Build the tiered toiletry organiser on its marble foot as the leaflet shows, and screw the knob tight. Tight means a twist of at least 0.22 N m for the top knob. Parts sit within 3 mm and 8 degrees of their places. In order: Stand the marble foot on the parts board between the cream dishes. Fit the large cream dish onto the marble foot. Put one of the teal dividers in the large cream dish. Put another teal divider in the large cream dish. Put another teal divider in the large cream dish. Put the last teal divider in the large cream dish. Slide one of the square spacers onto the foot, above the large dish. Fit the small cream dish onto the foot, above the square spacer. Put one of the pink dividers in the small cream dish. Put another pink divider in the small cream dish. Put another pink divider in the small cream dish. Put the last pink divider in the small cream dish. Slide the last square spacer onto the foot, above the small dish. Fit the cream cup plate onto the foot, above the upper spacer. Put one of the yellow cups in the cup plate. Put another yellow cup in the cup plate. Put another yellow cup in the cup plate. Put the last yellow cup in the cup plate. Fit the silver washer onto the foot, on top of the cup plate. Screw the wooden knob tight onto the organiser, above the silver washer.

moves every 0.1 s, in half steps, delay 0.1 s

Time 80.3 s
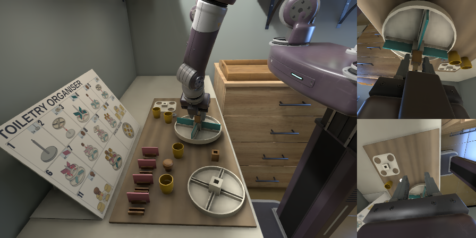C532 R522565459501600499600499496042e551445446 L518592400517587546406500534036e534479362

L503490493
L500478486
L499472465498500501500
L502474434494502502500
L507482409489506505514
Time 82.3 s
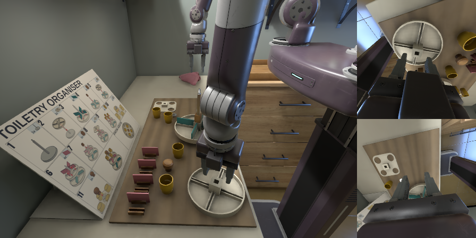C532 R522565458501600499600499496042e551445446 L525595330509598515412501547050e533470323

hold
L500512500
L500526500
L502532499
L502532499
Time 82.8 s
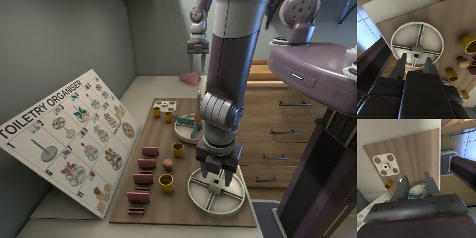C532 R522565458501600499600499496042e551445446 L525600330509598515412501547050e532475323

L502524499
L502514499
L502506499499498503500
hold
L503498501
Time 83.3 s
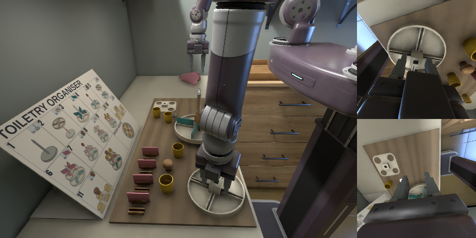C532 R522564458501600499600499496042e551445446 L525604330508599515411500546050e532479323

L503498501500500500460
L502498499500500500460
L502498499500500500470
hold
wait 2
L503482501
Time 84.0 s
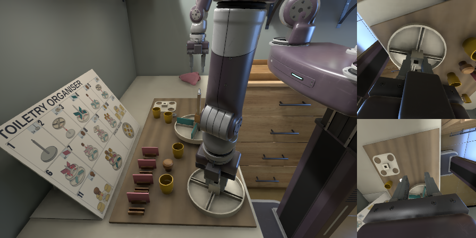C532 R522565458501600499600499496042e551445446 L525604330508599515411500546029e532479323

L502460503
Re498502501 L499434517500498500500e503438515
L499412532500496500500
L498404544
L498402552502496499500
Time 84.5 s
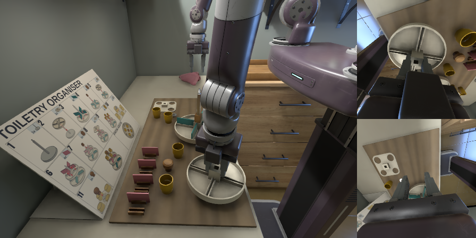C532 R522564458501600499600499496042e551445446 L524587334507599514410500544029e536460329

L499402553502496499500
L497402554502496499500
L497408562501494497500
L496416570
L493430584502496499500
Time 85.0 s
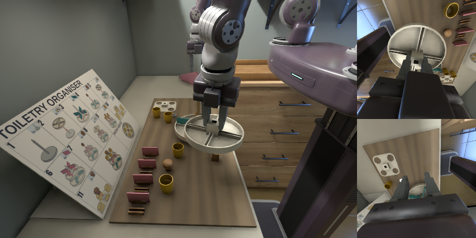C532 R522564458501600499600499496042e551445446 L523562350506599514408500540029e550441339

L493446595503494501500
L493466605503494501500
L490482609502496499500
L492492608502496499500
L494496607503496501500
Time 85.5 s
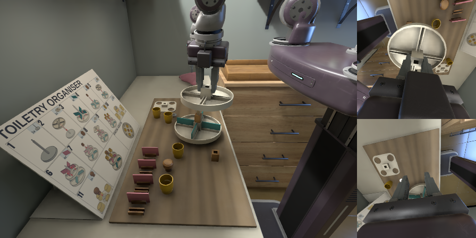C532 R522565459501600499600499496042e551445446 L520552378506599514407500536029e555440353

L495498594503496501500
L495498575503496501500
L496498553
L498498530
L500498512
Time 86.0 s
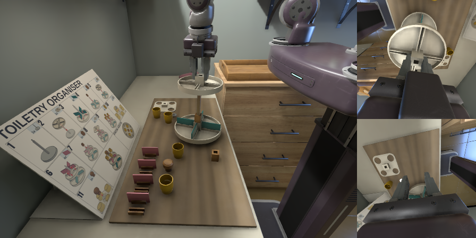C532 R522565459501600499600499496042e551445446 L518552398505599515406500533029e554445363

hold
L502498499
hold
hold
L503508498
L503516498500498500500
